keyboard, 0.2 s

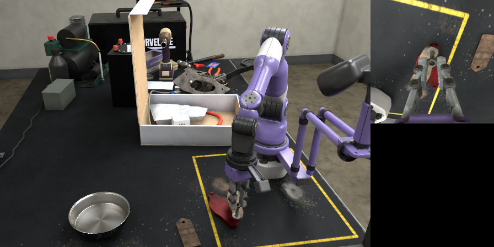R 125 570 653, 0 100 0, -92 0 -40, 13. Camera 658, 0 48 88, 100 0 0

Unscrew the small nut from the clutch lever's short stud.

> q25 x3
